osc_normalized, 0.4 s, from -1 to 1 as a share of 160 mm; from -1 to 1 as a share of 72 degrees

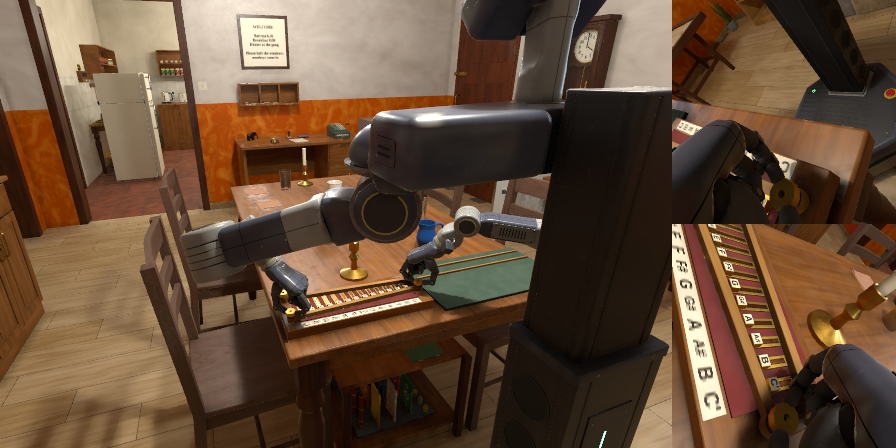R 420 -73 810, 0 0 -100, 72 70 0, 11, tips 18 28 107, 18 64 108, 7 45 63, -10 42 57, -22 42 52. L 399 306 810, 0 -1 -100, 64 76 0, 11, tips 18 -28 107, 18 -63 108, 7 -44 63, -10 -42 56, -22 -41 51. Base. Camera -413 464 1375, 88 -30 -36, -33 -94 -1

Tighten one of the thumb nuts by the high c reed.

[-0.001, -0.004, 0.007, 0.005, -0.003, -0.184, 1.00, 0.000, 0.000, 0.000, 0.000, 0.000, 0.000, 0.000, 0.000, 0.000, 0.000, 0.000, 0.000, 0.000, 0.000, 0.000, -0.001, 0.001, 0.000, 0.001, 0.004, -0.188, 1.00, 0.000, 0.000, 0.000, 0.000, 0.000, 0.000, 0.000, -0.006, -0.006, -0.002, -0.008, -0.006, -0.002, -0.004, -0.007, 0.000, 0.000, 0.000]
